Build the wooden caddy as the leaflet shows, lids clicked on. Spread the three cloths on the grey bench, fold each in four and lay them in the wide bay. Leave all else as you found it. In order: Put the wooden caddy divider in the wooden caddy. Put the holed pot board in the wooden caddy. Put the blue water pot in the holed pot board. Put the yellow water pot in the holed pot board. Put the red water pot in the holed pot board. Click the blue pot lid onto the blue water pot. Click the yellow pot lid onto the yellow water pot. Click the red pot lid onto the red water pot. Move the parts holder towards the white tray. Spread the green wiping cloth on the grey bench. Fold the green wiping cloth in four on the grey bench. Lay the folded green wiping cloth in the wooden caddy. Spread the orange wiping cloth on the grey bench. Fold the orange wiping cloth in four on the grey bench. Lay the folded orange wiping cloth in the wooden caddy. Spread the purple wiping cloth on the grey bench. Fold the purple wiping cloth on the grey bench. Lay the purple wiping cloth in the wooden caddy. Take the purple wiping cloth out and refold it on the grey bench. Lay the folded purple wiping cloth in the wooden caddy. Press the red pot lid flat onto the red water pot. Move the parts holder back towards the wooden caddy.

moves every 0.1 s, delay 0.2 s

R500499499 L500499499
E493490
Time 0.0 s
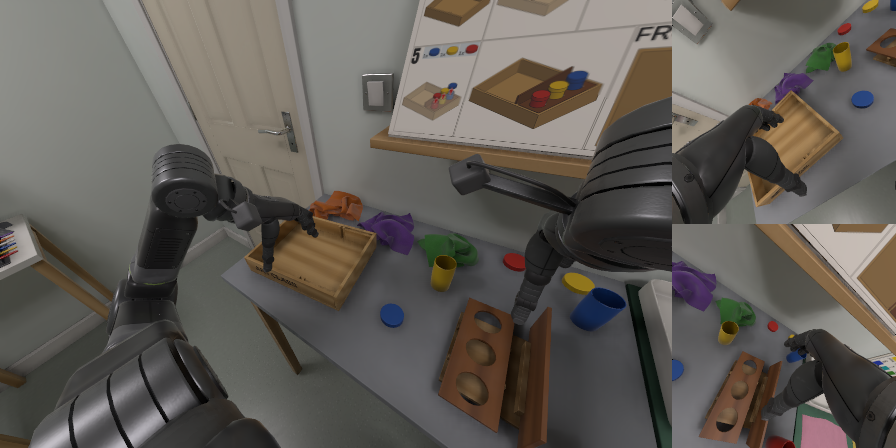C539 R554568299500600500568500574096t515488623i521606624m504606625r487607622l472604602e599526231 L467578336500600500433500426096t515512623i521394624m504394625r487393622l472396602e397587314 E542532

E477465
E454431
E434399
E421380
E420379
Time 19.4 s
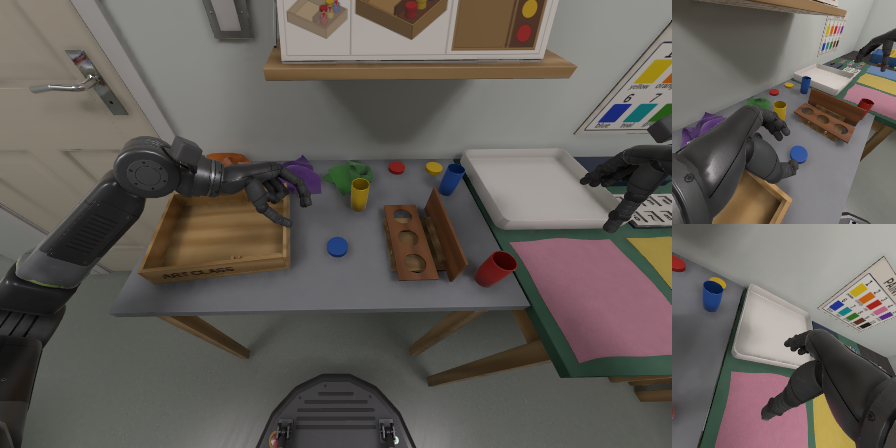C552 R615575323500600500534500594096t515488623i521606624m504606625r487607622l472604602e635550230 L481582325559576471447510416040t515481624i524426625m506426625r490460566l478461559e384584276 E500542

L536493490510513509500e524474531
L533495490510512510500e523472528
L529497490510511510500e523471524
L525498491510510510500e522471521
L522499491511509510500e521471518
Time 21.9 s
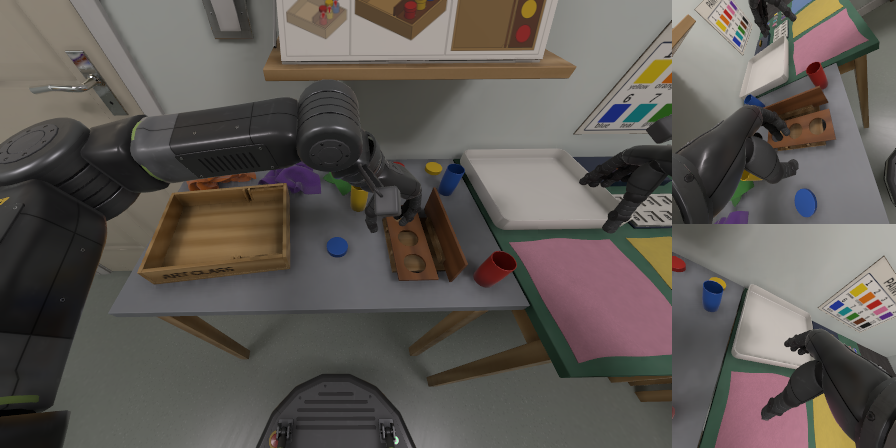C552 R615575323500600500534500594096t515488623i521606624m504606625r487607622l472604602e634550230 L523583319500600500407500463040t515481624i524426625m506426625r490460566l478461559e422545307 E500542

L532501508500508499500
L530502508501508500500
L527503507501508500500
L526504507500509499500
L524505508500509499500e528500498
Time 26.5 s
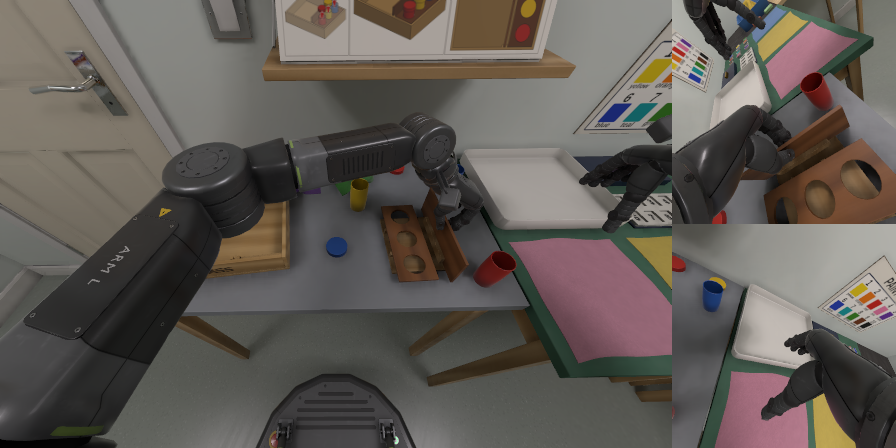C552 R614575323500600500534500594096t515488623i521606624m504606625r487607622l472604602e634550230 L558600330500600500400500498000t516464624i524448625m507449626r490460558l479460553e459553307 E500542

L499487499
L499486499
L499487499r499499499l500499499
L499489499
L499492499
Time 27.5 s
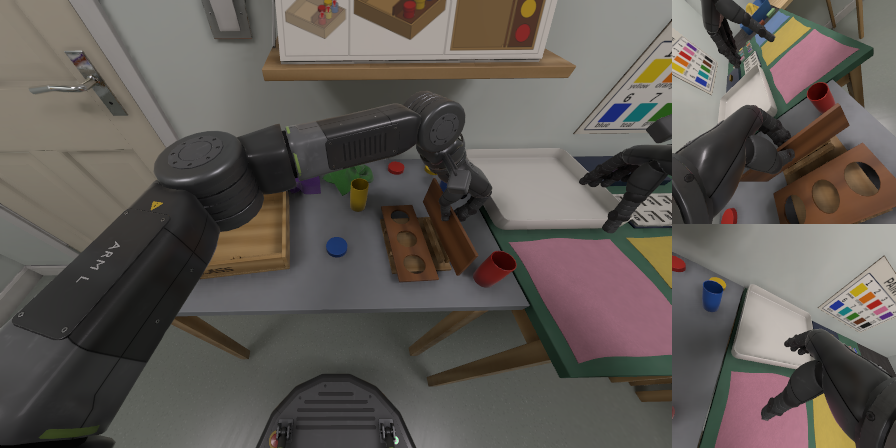C552 R614575323500600500534500594096t515488623i521606624m504606625r487607622l472604602e634550230 L558592330500600500400500498000t516464624i523448625m507449626r490458556l478458551e460549307 E500542

L482491490t500474489r500499500e481492504
L472487486e470490505
L465485484e464489504
L462486485e461491502
L461488487e462493500
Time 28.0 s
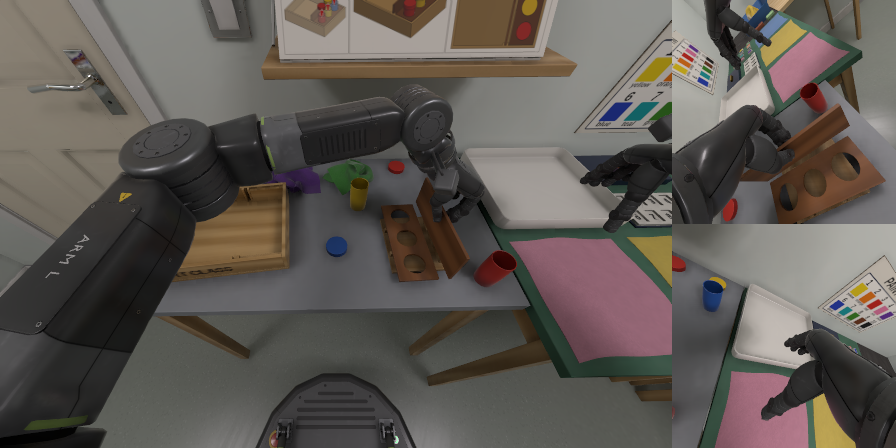C552 R614575323500600500534500594096t515488623i521606624m504606625r487607622l472604602e634550229 L550589325500600500400500498000t516464624i523448625m507449626r490457556l478458551e452546308 E500542

L460490489e462496498
L459492491e462497496
L459494493t499474488i498510495m498516490e463500495
L458495494e462500493
L457495495e462501491
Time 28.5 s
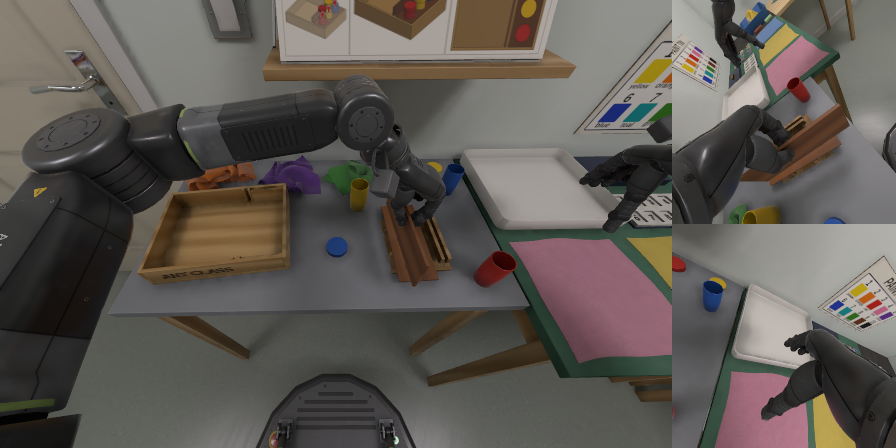C552 R615575323500600500534500594096t515488623i521606624m504606625r487607622l472604602e634550230 L532584321500600501400500498000t516464624i523448625m507449626r490457556l478458551e431543308 E500542

L457495496e463501489
L457497498e463503487
L458498501e465505486
L458498503500500500500e466505484
L458500504500499499500e468506483
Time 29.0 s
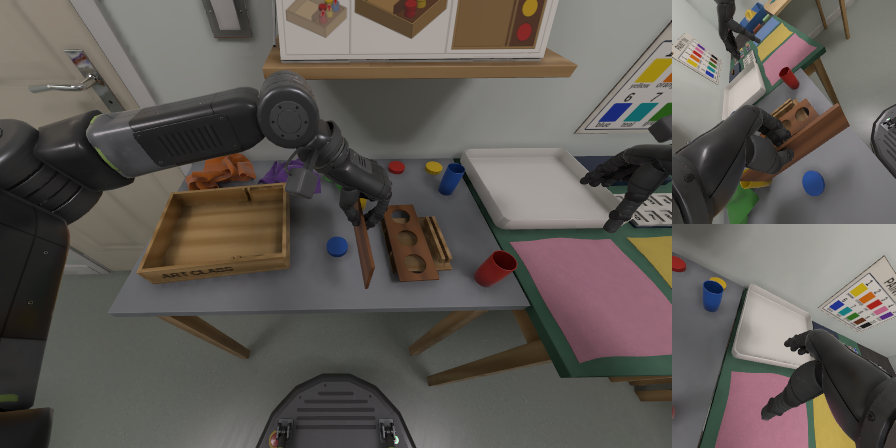C552 R615575323500600500534500594096t515488623i521606624m504606625r487607622l472604602e634550229 L510582319500600500400500498000t515463624i524448625m505449626r490457556l478458551e411544303 E500542

L457499506e468506481
L457499507e471506481
L459498508500499500500e474505481
L459500509500499500500e474507480
L458499510501499499500e477505480
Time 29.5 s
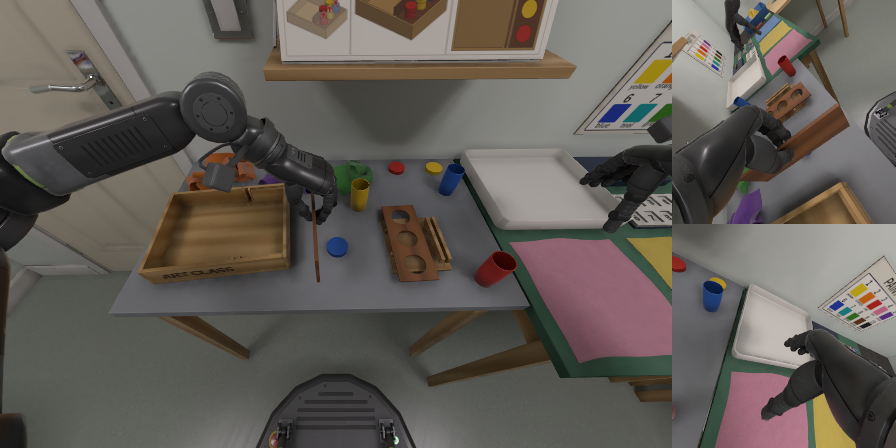C552 R615575323500600500534500594096t515488623i521606624m504606625r487607622l472604602e635550229 L486583323501600501400501497000t515463624i524448625m505449626r490457556l478458551e393547294 E500542

L459499510e479504480
L458499512t499475489i497510496m499517489e482503482
L459500514
L458500518
L458500520500499500500
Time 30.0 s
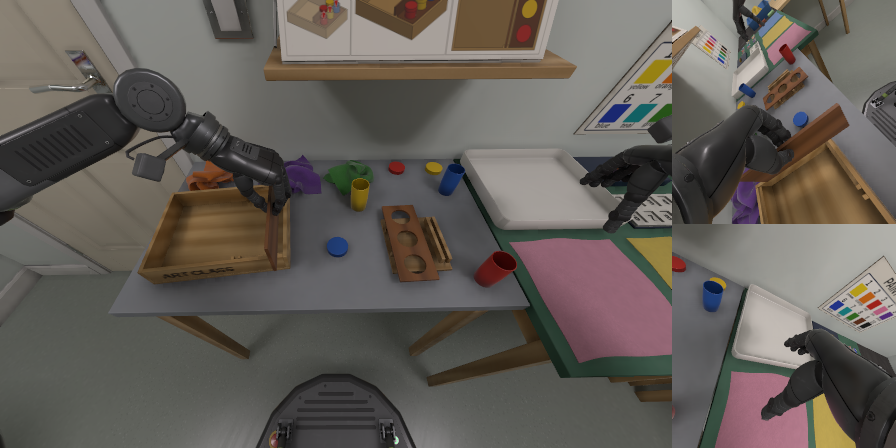C552 R615575323500600500534500594096t515488623i521606624m504606625r487607622l472604602e635550229 L465583329502600502400502496000t515463624i523447625m506449625r490457556l478458551e381549284 E500542

L462502518
L468504514
L478507508
L487511503
L494508500
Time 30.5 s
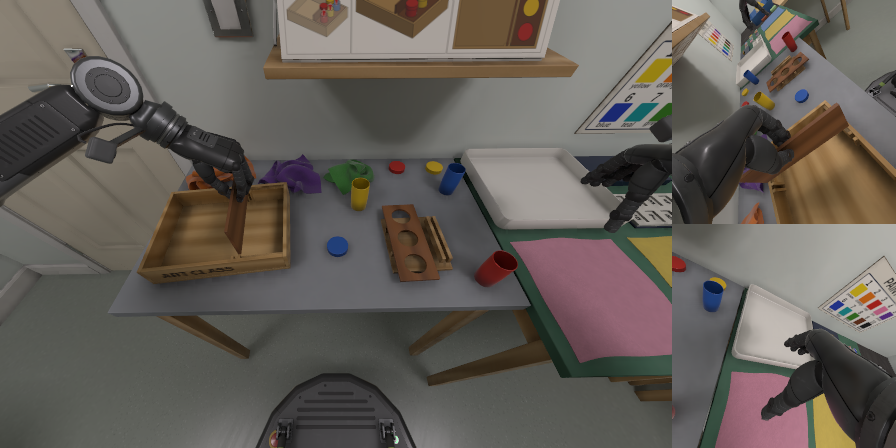C552 R615575323500600500534500594096t515488623i521606624m504606625r487607622l472604602e635550229 L447584338503600501400503495000t515463624i523447625m506449625r490457556l478458551e377552278 E500542

Le500497500
hold
hold
L499501499500501500500
L499502499500501499500
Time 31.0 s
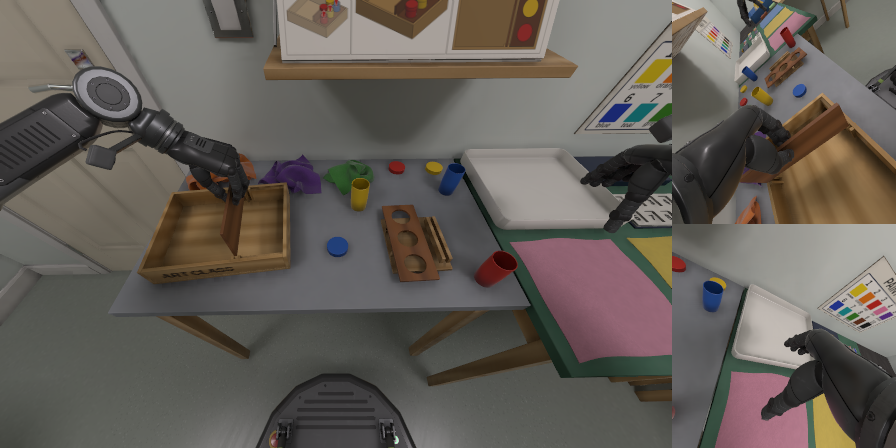C552 R615575323500600500534500594096t515488623i521606624m504606625r487607622l472604602e635550229 L444587338502600501400503495000t515463624i523447625m506449625r490457556l478458551e376552277 E500542

L499502499499501499500
L499501498499501499500
hold
hold
L499499499t498475489i498509496m498517489
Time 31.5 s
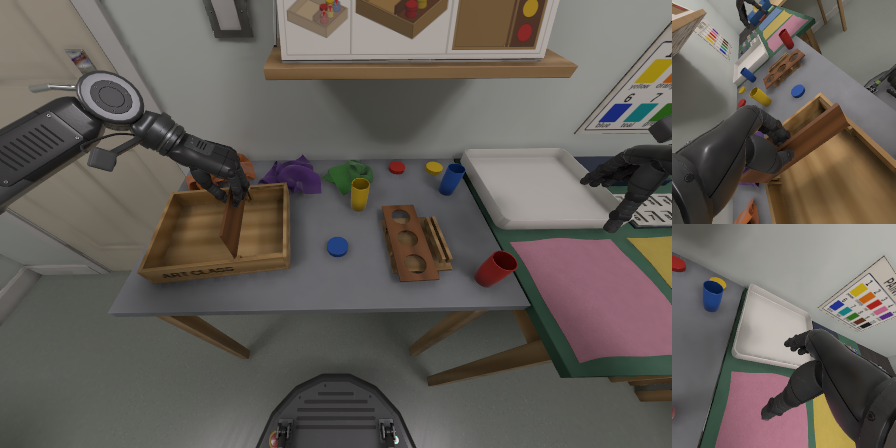C552 R615575323500600500534500594096t515488623i521606624m504606625r487607622l472604602e635550229 L444588338503600500400503496000t515463624i523447625m506449625r490457556l478458551e376553277 E500542

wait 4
L500499499
hold
L500500499
L500501499
L500502499
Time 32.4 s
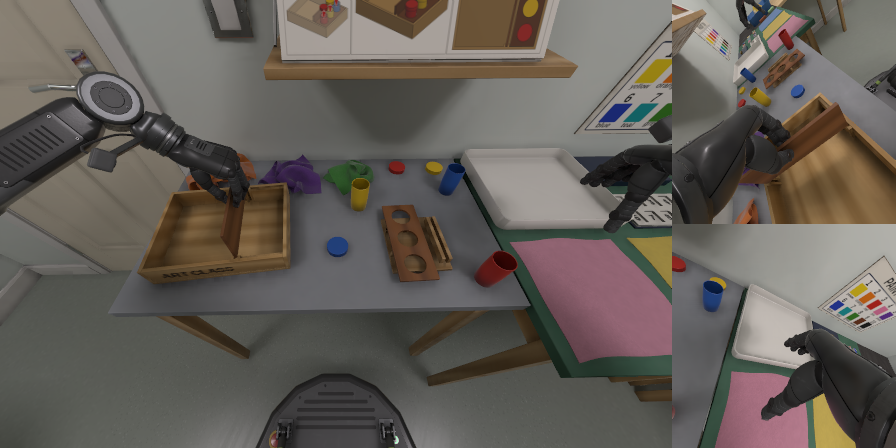C552 R615575323500600500534500594096t515488623i521606624m504606625r487607622l472604602e635550229 L444588338504600500400504497000t515463624i523447625m506449625r490457556l478458551e376553277 E500542

L500503499
L499505499t497475489m498518488
L499505499
L499505499
L500505499
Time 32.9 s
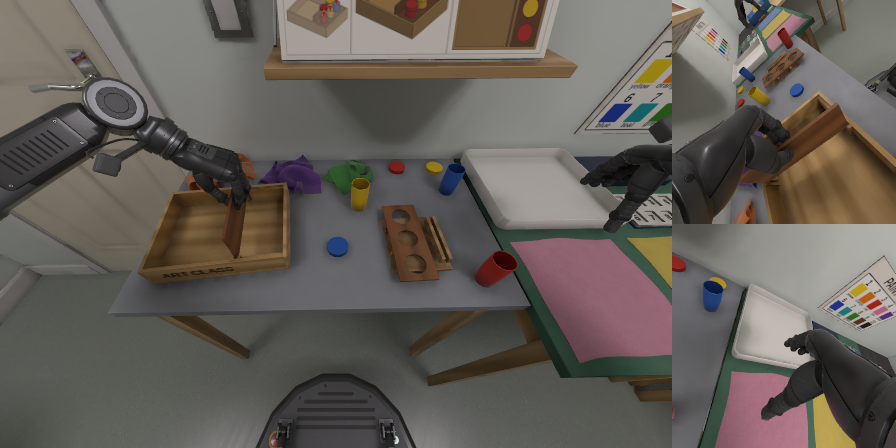C552 R615575323500600500534500594096t515488623i521606624m504606625r487607622l472604602e635550229 L444591338504600500400504497000t515463624i523447625m506449625r490457556l478458551e376554277 E500542

L499505499
L499505499
L499505500
L500505499
L500504499
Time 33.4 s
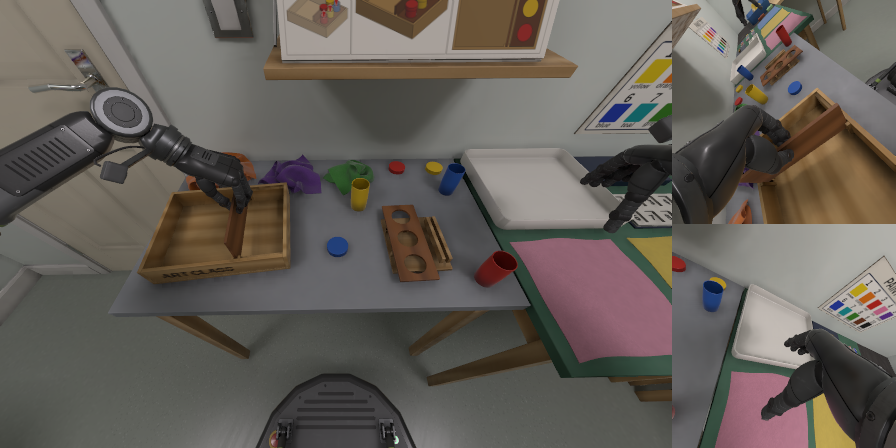C552 R615575323500600500534500594096t515488623i521606624m504606625r487607622l472604602e635550229 L444594338504600500400504497000t515463624i523447625m506449625r490457556l478458551e376555277 E500542

L499504499
L499505500
L499505499
L500505499
L499505499
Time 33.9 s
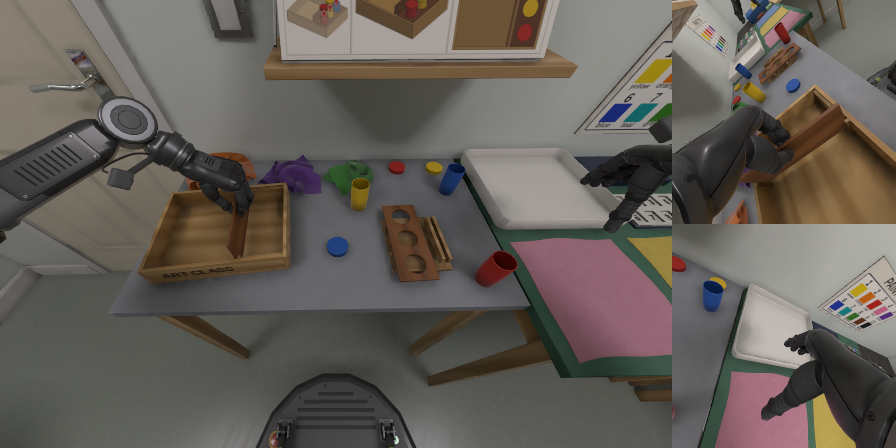C552 R615575323500600500534500594096t515488623i521606624m504606625r487607622l472604602e635550229 L444597338504600500400504497000t515463624i523447625m506449625r490457556l478458551e376556277 E500542

L500504499t497475489i499508497
L499503499
L500503499
L499503499
L500502499
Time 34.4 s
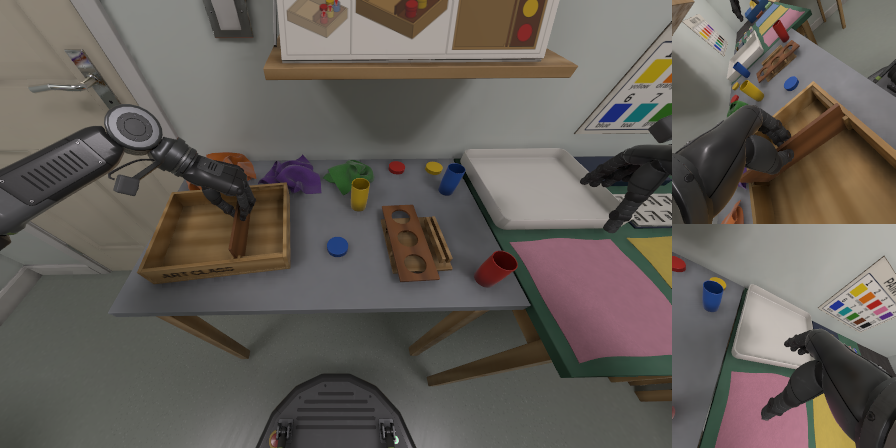C552 R615575323500600500534500594096t515488623i521606624m504606625r487607622l472604602e635550229 L444599338504600500400504497000t515463624i524447625m506449625r490457556l478458551e376558277 E500542

L499503499
L499499499
hold
hold
hold
hold
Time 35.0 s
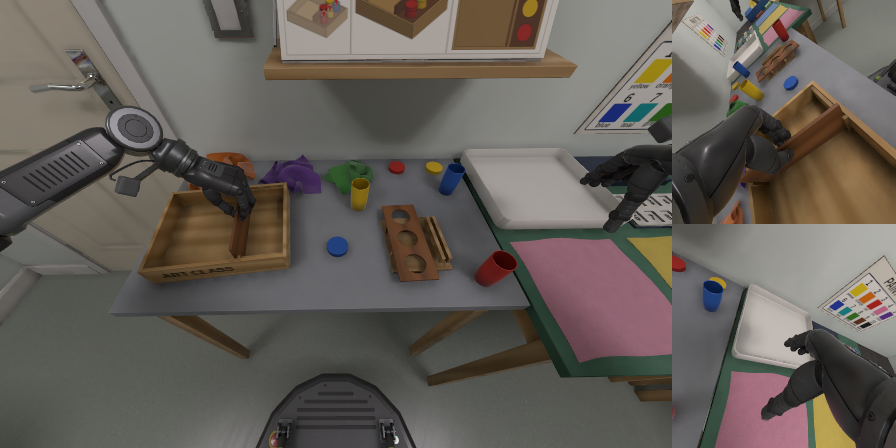C552 R615575323500600500534500594096t515488623i521606624m504606625r487607622l472604602e635550230 L444600338504600500400504497000t515463624i524447625m506449625r490457556l478458551e376558277 E500542

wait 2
L500501499
hold
L500502499
hold
L499503499
hold
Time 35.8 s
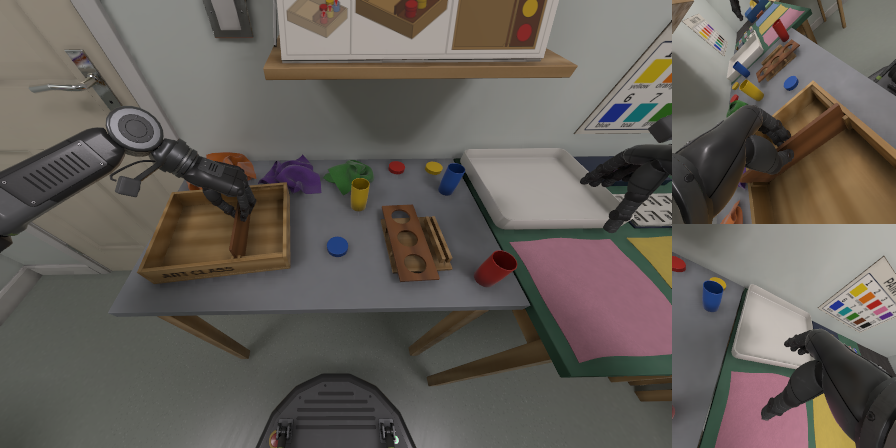C552 R615575323500600500534500594096t515488623i521606624m504606625r487607622l472604602e635550230 L444600338504600500400504497000t515463624i524447625m506449625r490457556l478458551e376558277 E500542

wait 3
L499500499t497483494i499505498m498513492
L499501499t499496499i500501500m500503499
Lt500501500i500499500m500499500
Li500498500m499498500
Lt500501500i500498500m500498500
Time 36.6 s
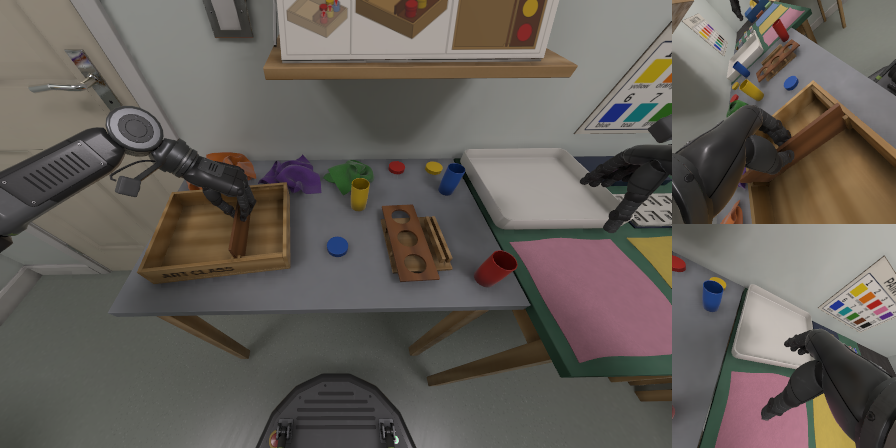C552 R615575323500600500534500594096t515488623i521606624m504606625r487607622l472604602e635550230 L444600338504600500400504497001t515465624i524447625m508449625r490457556l478458551e376558277 E500542

Lt500501500i500497500m500498500
Lt500506500i500493500m500491500r500501502l500501501
Lt500511500i500487500m499485500r500503503l501502505
Lt500512500i500486500m499484500r500502506l500501503
Lt500507500r500501504l501501505
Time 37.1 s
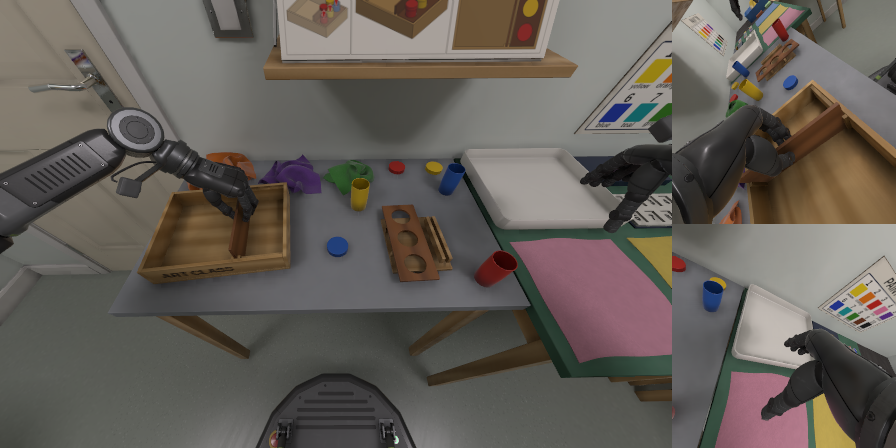C552 R615575323500600500534500594096t515488623i521606624m504606625r487607622l472604602e635550229 L444601338504600500400504497014t515470624i524441625m507441625r490458557l478459552e376558277 E500542

Lt500502500r500500503l501501504
Lr500500502
L499497499r500500502l500500502
L499488499r500500502
L499477499r500500502l500500501
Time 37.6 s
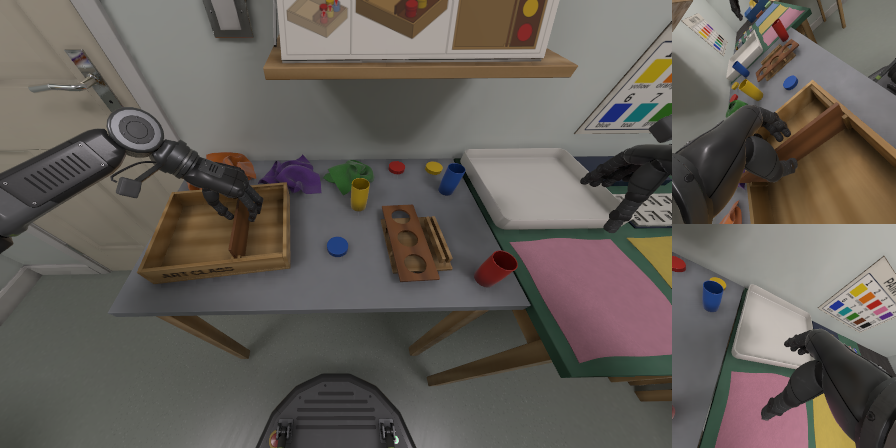C552 R615575323500600500534500594096t515488623i521606624m504606625r487607622l472604602e635550229 L444600338504600500400504497035t515478624i524429625m506428625r490460563l479461558e376558277 E500542

L499470499r500500502
L496469499500498500500
L483474496500495501500
L468481494500492502500
L458486492500491502500e483491474
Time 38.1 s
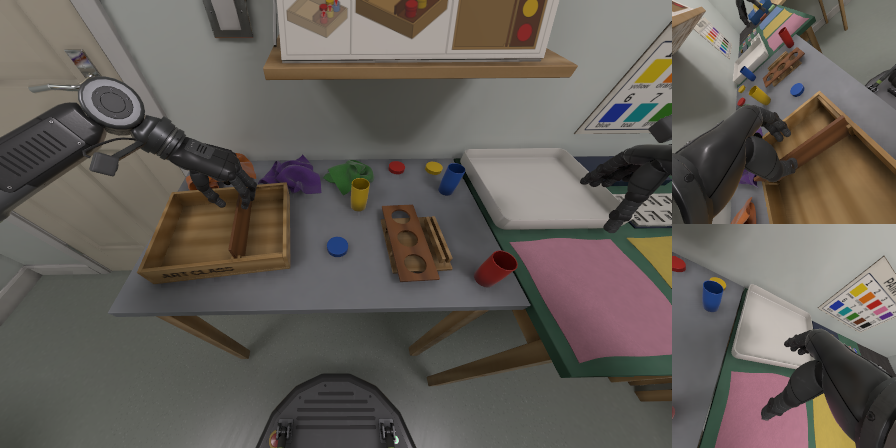C552 R615575323500600500534500594096t515488623i521606624m504606625r487607622l472604602e635550229 L443588338503600500400504495035t515478624i524429625m506428625r490460566l478461559e376555277 E500542

L454490492500490502500
L455494492499488501500
L457496493499487501500
L458497493500487500500
L459497494500487500500
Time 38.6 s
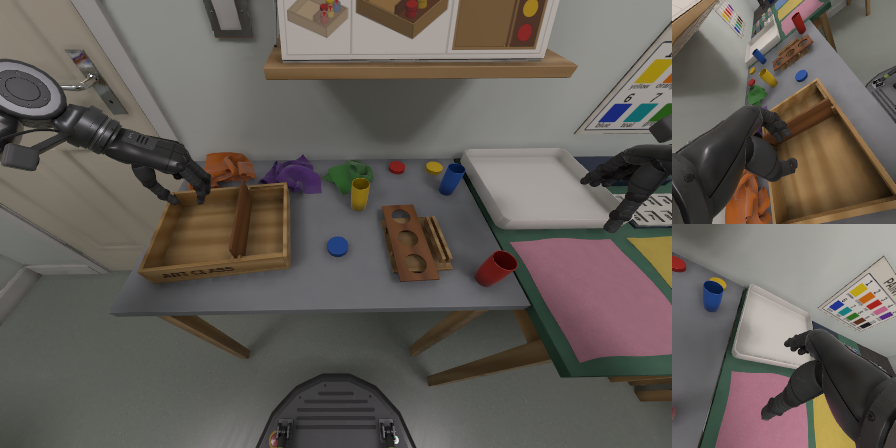C552 R615575323500600500534500594096t515488623i521606624m504606625r487607622l472604602e635550230 L422583335501600500403501476035t515478624i524429625m506428625r490460566l478461559e368551265 E500542

L467498495500489500500
L477499497500493500500
L489499498500496500500
hold
L500499499500500501500
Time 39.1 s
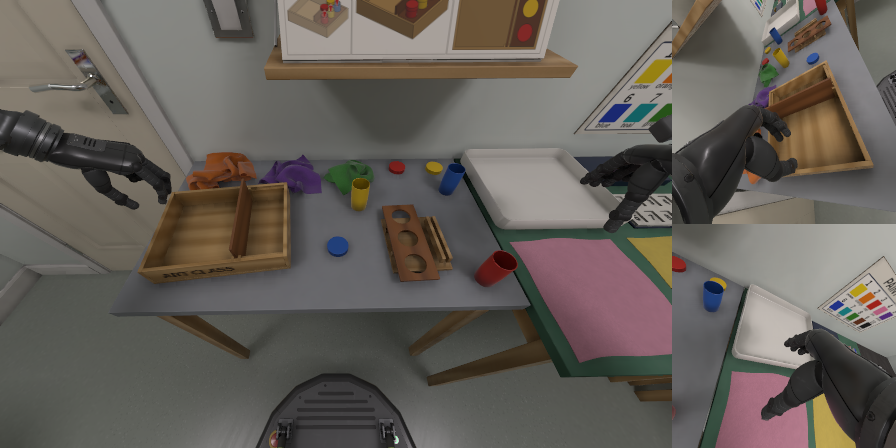C552 R615575323500600500534500594096t515488623i521606624m504606625r487607622l472604602e635550230 L405582333501600500409501459035t515478624i524429625m506428625r490460566l478461559e364551254 E500542

hold
hold
Rr500499500
Ri501500500m501500500r500480501l501492504
Ri502500500m502500500r501448487l503463506
Ri502500500r502439457l507440486
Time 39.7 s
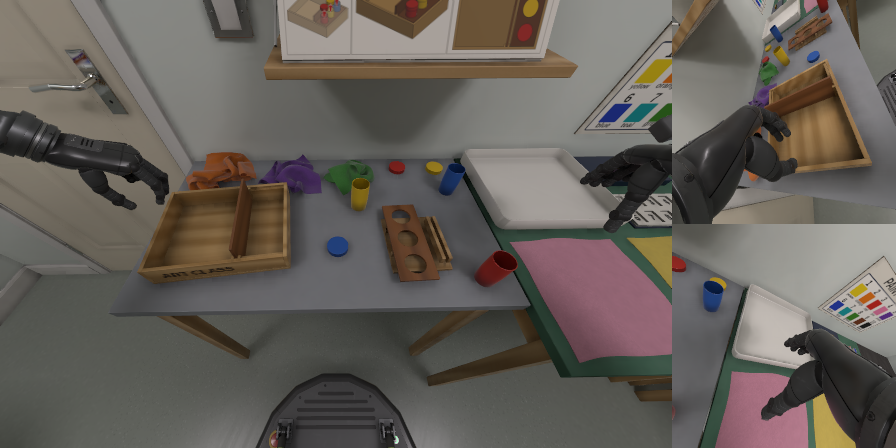C552 R615575323500600500534500594096t515488623i521606624m504606625r487605622l472604602e635550230 L405582333500600500409500459035t515478624i524429625m506428625r490460566l478461559e363551253 E500542

Rr502461448l506449460
Rr502489463l506477456
Rr501499489l501497473
Rr500500498l500500490
R498499500r500500498l500501497
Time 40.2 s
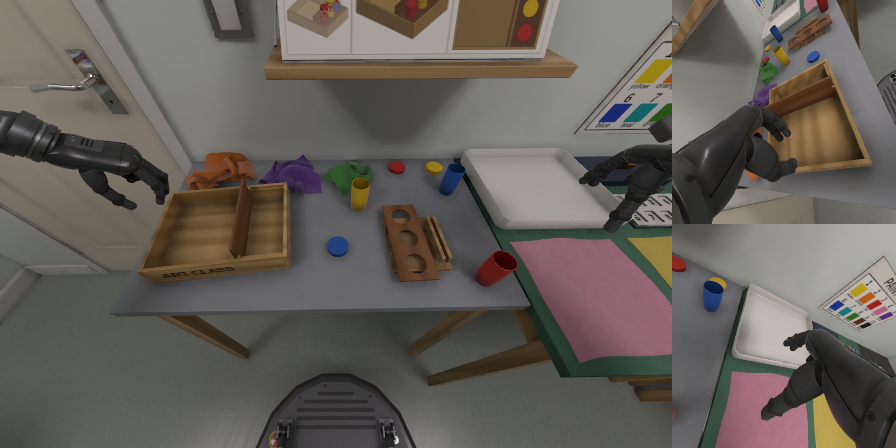C552 R615575323500600500534500594096t515488623i523606624m506606625r490540571l479538571e635550230 L405582333500600500409500459035t515478624i524429625m506428625r490460566l478461559e363551253 E500542

R491500501500499500500r500501497l500500499
R481500503500497500500r500500498l500500499
R470502506500495500500r500500499
R463503507500494500500
R459505507500494500500
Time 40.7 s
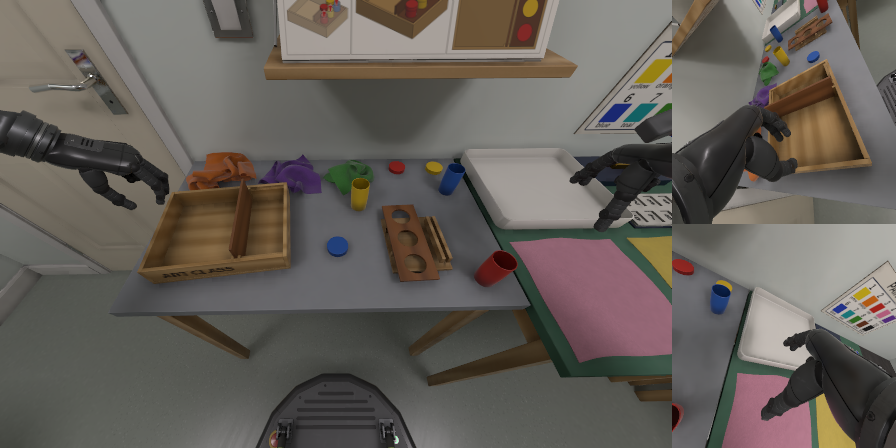C552 R610575324500600500532500595096t515488623i523606624m506606625r490540567l479539560e635549231 L405582333500600500409500459035t515478624i524429625m506428625r490460566l478461559e363551253 E500542

R459505506500493500500
R459506505500493500500
R460507504500494500500
R460508503500494500500
R461508503500494500500e493497525
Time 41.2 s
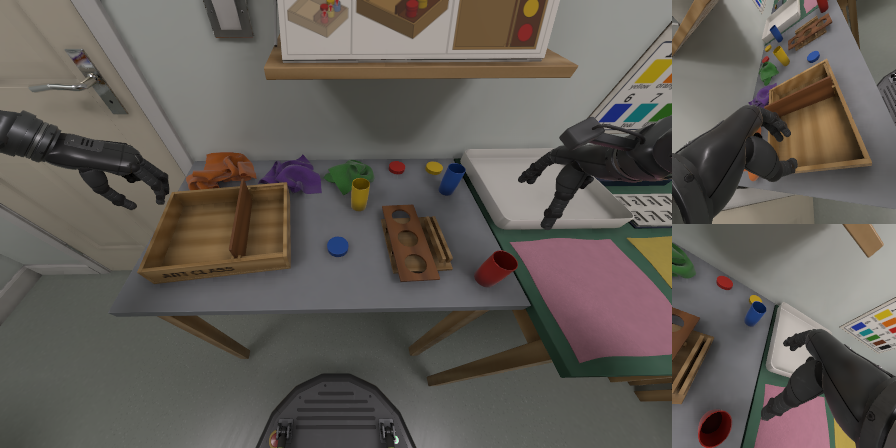C552 R592578328500600500522500598096t515488623i523606624m506606625r490540566l479539560e633548243 L405582333500600500409500459035t515478624i524429625m506428625r490460566l478461559e364551253 E500542

R461509503500493500500e492496525
R461509502501493501500e491497524
R460509501500494501500
R458510500500494500500
R456511498500494500500
